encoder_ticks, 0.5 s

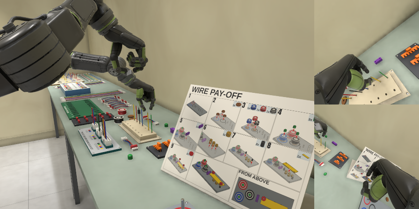R joints 113 47 -80 103 -100 92 -125, 502 -195 327, 0 0 -100, 100 0 0, 7, tips 17 31 107, 18 62 108, 7 44 74, -10 40 66, -21 39 60. L joints 100 23 -109 65 74 -51 51, 692 136 130, 6 -1 -100, -100 3 -6, 6, tips 15 -32 124, 16 -62 125, 6 -44 74, -10 -40 66, -21 -39 59. Torso joints 356. Base. Camera 240 -896 424, 42 87 -24, 89 -45 -5
3332,2582,1141,3222,912,3094,629,7,17,31,107,18,62,108,7,44,74,-10,40,66,-21,39,60,3188,2308,810,2785,2895,1473,2630,6,15,-32,124,16,-62,125,6,-44,74,-10,-40,66,-21,-39,59,356,0,0,2048

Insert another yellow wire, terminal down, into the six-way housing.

3332,2583,1141,3222,913,3094,629,7,17,31,107,17,62,108,7,44,73,-10,40,66,-22,39,59,3155,2305,805,2780,2860,1500,2653,6,15,-31,124,15,-62,125,6,-44,74,-10,-40,66,-21,-39,59,356,0,0,2048
